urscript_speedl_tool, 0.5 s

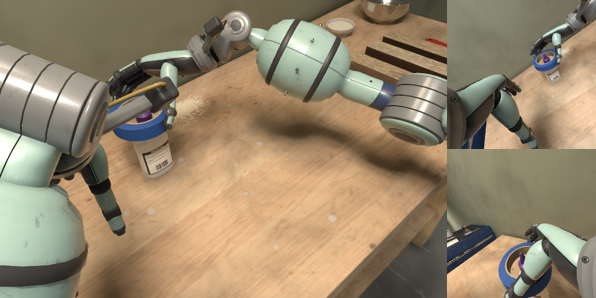R -178 365 495, -46 60 -65, -86 -12 50, 96, tips 14 -17 120, 21 120 115, 3 106 123, -14 101 120. L -177 315 267, 0 100 0, 64 0 -77, 96, tips 15 12 123, 21 -106 124, 4 -106 125, -13 -107 122. Camera 522, -5 69 72, 100 7 0

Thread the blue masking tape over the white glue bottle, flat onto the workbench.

speedl(in_tool([-0.011, -0.002, 0.009, 0.00, 0.00, 0.00]), a=5) # right
rq_move(0) # right
set_thumb([0.000, 0.000, 0.000]) # right
set_index([0.000, 0.000, 0.000]) # right
set_middle([0.000, 0.000, 0.000]) # right
set_ring([0.000, 0.000, 0.000]) # right
speedl(in_tool([0.000, 0.000, 0.000, 0.00, 0.00, 0.00]), a=5) # left
rq_move(0) # left
set_thumb([0.000, 0.000, 0.000]) # left
set_index([0.000, 0.000, 0.000]) # left
set_middle([0.000, 0.000, 0.000]) # left
set_ring([0.000, 0.000, 0.000]) # left
